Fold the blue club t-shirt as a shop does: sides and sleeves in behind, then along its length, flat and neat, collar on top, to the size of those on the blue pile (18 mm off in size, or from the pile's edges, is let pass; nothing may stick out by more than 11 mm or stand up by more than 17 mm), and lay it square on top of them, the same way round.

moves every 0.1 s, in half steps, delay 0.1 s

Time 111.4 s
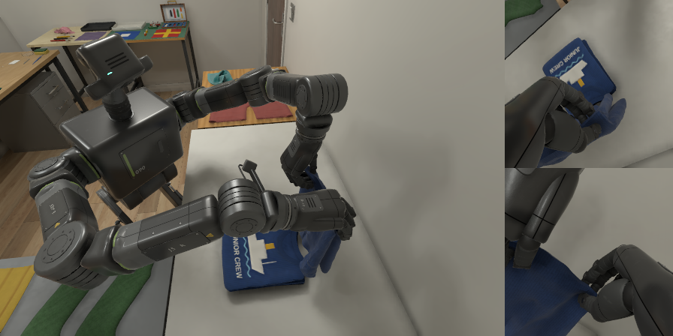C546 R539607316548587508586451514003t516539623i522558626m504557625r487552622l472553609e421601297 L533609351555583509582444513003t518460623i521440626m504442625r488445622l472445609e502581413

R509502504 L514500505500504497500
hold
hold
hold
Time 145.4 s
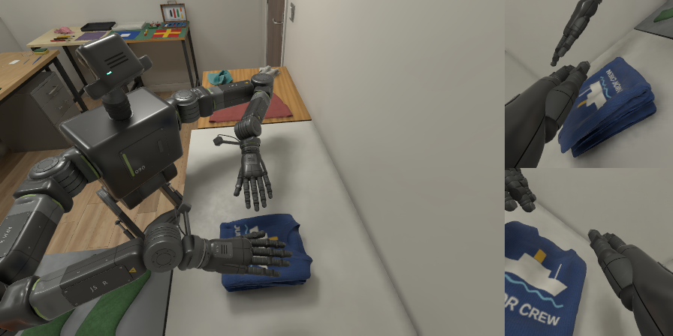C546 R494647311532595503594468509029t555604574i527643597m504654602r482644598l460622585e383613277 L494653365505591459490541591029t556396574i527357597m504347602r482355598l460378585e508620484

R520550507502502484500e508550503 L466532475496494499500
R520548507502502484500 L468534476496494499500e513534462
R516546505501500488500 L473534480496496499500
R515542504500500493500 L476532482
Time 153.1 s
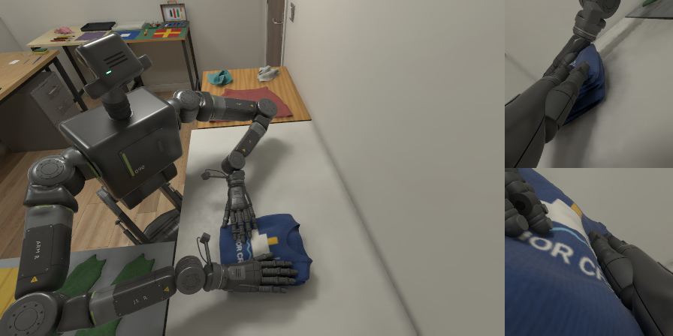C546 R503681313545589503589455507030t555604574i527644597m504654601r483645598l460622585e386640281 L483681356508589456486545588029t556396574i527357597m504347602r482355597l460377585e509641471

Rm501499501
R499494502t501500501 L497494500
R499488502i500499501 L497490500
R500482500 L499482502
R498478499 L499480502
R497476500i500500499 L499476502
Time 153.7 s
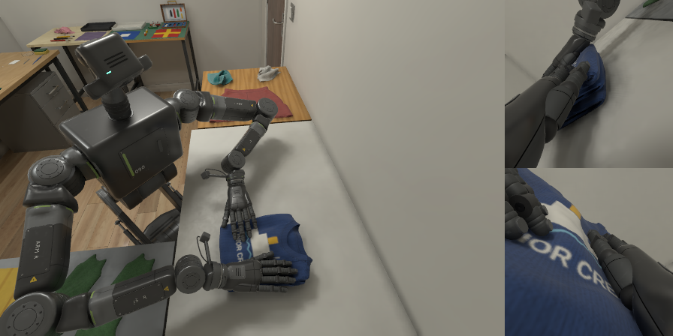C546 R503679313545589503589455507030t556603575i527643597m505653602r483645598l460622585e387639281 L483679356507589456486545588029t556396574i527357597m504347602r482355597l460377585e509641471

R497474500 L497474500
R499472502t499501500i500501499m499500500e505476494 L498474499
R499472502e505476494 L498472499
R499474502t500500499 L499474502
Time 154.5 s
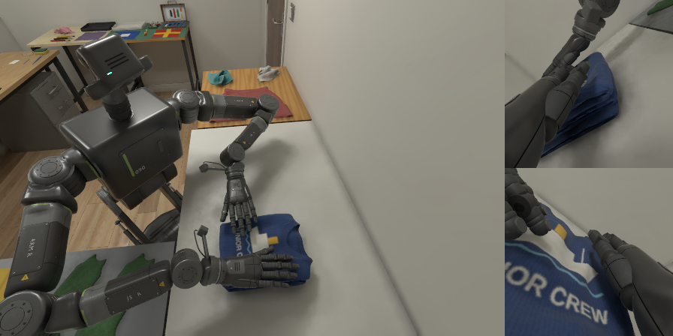C546 R502670313545589503589455507029t554604574i527644597m504653602r483645598l460622585e387632279 L483671356508589456486545588029t556396574i527357597m504347602r482355597l460377585e511636470

R493484500t502499500 L504484501
R486484499t502499500 L513486502
R478486499t502499500 L522486504
R472488497 L528488506
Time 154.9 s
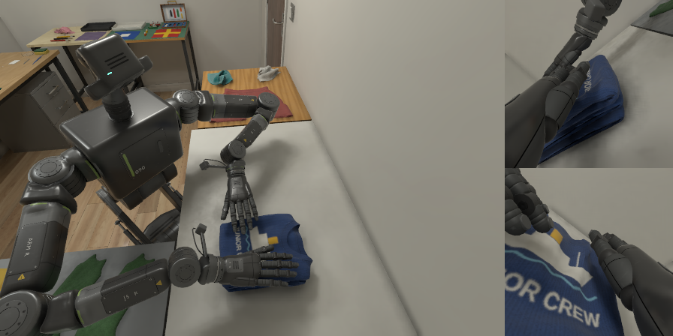C546 R501667312545589503589455507029t555604574i527644597m504653602r483645598l460622585e385631278 L485668356507589456486545588029t556396574i527357597m504347602r482355597l460377585e511633472

R468492496 L534490505
R464494495 L536494505
R462496497 L538496506
R462496497 L537498507
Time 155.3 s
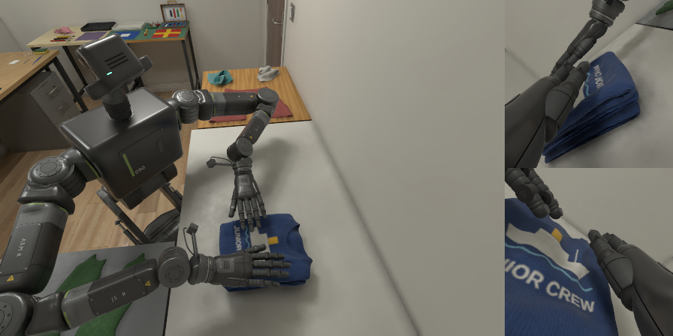C546 R496666312545589503589455507030t555604574i527644597m504653602r483645598l460622585e380630277 L491666357508589456486545588029t556396574i527357597m504347602r482355597l460377585e511631474

R465498497 L535498506e496480515
R468498496 L534498505
R471498496 L531496505
R475498497 L524498505
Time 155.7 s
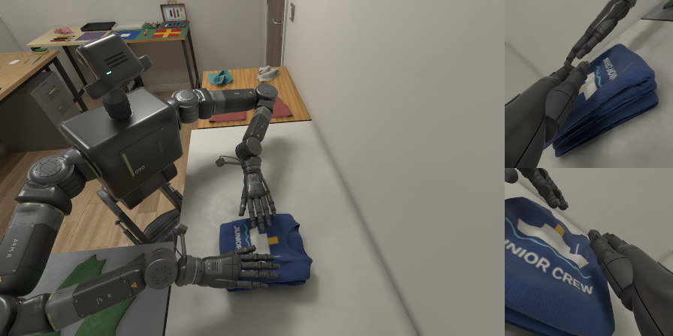C546 R489666311545589503589455507030t555604574i527644597m504653602r483645598l460622585e374630276 L498666358508589456486545588029t556396574i527357597m504347602r482355597l460377585e510627477

R480498500 L519498504
R487498500 L509498502
L504500501
hold
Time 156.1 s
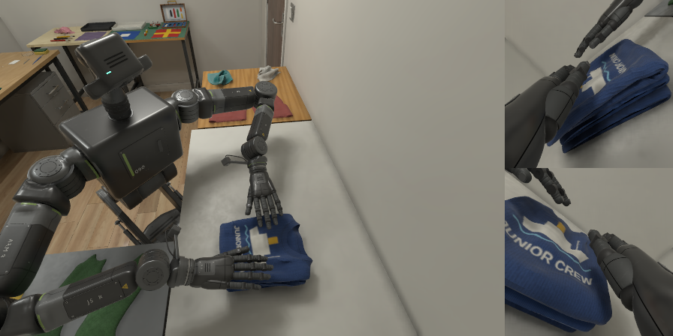C546 R485666310545589503589455507030t555604574i527644597m504653602r483645598l460622585e370629276 L502666359507589456486545588029t556396574i527357597m504347602r482355597l460377585e509626479

hold
hold
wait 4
R499500502 L498500496
R496504502 L499502492
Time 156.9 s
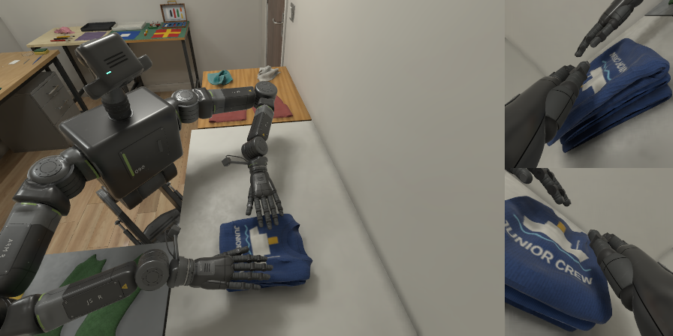C546 R485666310544590503589455507030t555604574i527644597m504653602r483645598l460622585e370629276 L502666359508589456486545588029t556396574i527357597m504347602r482355597l460377585e509626479

R493508502 L501506486
R493512502 L503508482
R493512502 L505512484
R494514501 L502514487
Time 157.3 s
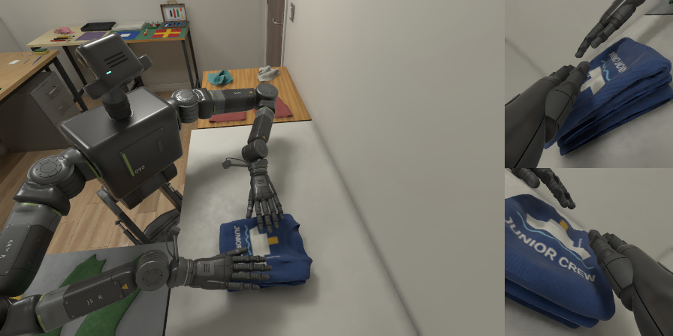C546 R485668311545589503589455507030t555604574i527644597m504653602r483645598l460622585e369630276 L503668356507589456486545588029t556396574i527357597m504347602r482355597l460377585e510627476

R497512500 L500514493
R497510500 L500512497
R499506502 L498508499
R499506502 L498506499
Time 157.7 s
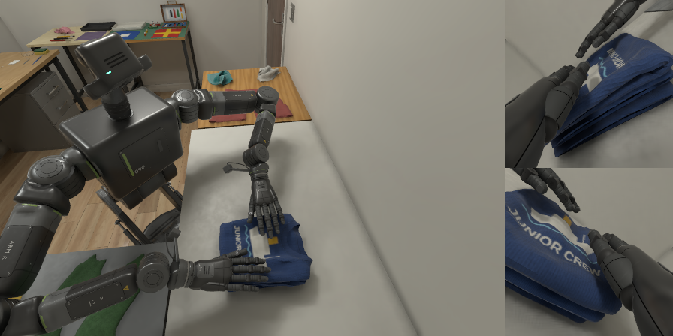C546 R484671311545589503589455507030t555604574i527644597m504653602r483645598l460622585e369632277 L503671354507590456486545588029t556396574i527357597m504347602r482355597l460377585e511629474

R499508502 L498508499
R497510500 L499510502
R497512500 L499510502
R499512502 L499510502
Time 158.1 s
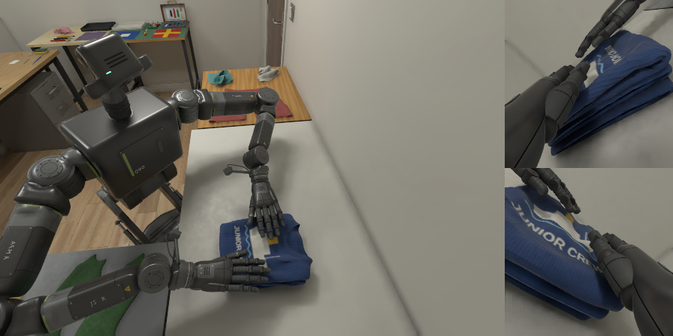C546 R484673311544590503589455507030t555604574i527644597m504653602r483645598l460622585e369633277 L503673354507590456486545588029t556396574i527357597m504347602r482355597l460377585e511631474

R499512502 L499512502
R499512502 L499514502
R498514499 L500514500
R500514500 L497514500
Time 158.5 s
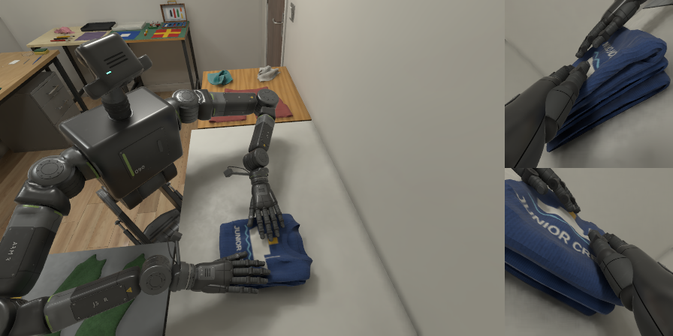C546 R484675311544590503589455507030t555604574i527644597m504653602r483645598l460622585e369635277 L503676354507589456486545588029t556396574i527357597m504347602r482355597l460377585e510632474

R499514502 L497514500
R499512502 L499512502
R497510500 L499512502
R497510500 L497512500
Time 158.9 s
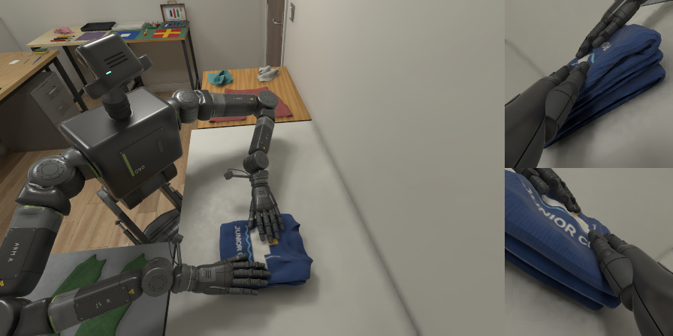C546 R484679311544590503589455507030t555604574i527644597m504653602r483645598l460622585e369637278 L503679354508589456486545588029t556396574i527357597m504347602r482355597l460377585e510634474

R499510502 L497510500
R499508502 L500508500
hold
hold
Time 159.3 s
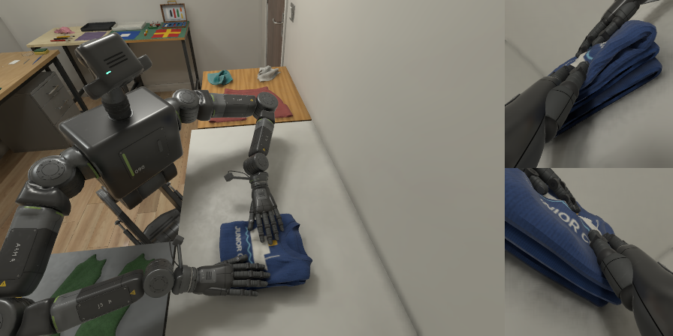C546 R484681311545589503589455507030t555604574i527644596m504653602r483645598l460622585e369639278 L503681354508589456486545588029t556396574i527357597m504347602r482355597l460377585e510636474

Lt499500501
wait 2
Lt501501500
hold
Lt501500500
